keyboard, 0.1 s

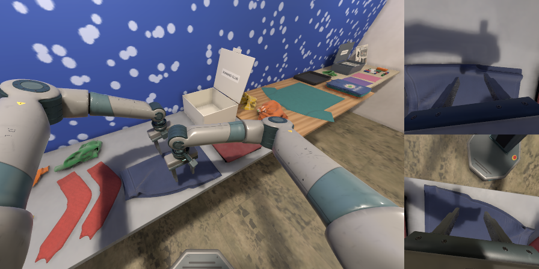R -85 587 341, -1 100 2, -86 0 -50, 75. L -203 594 514, 1 100 3, 78 -3 62, 74. Base. Head 0 43. Camera 677, 0 68 73, 100 0 0

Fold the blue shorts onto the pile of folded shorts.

R> a2 f3 s2 L> d1 f1 k1 e2
